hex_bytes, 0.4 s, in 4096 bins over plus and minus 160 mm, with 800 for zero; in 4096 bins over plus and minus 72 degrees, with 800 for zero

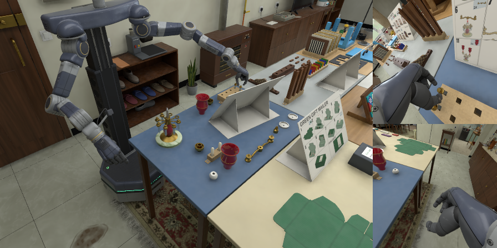R -273 764 721, 32 91 25, 60 1 -80, 24, tips 15 19 124, 15 74 125, 7 44 74, -10 40 66, -21 39 59. L 375 824 1470, -1 100 0, -100 -1 -7, 12, tips 15 -28 124, 15 -66 125, 6 -44 74, -10 -40 66, -22 -40 59. Base. Camera 917, 0 63 78, 100 0 0

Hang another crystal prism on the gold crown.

800800800800800800BFC8008008008008008008008008008008008008008008007F87F7892800800800DF6800800800800800800800800800800800800800800800800800800
